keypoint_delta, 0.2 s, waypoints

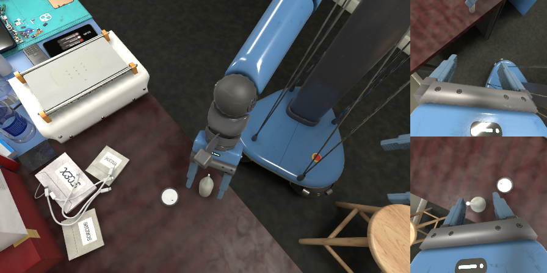R 31 552 128, -19 82 -54, -95 0 33, 62. L 367 418 129, -63 77 10, 20 3 98, 94. Camera 617, 5 91 41, 100 -5 0

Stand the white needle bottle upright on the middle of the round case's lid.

R500500500468500511532500489 L500500500
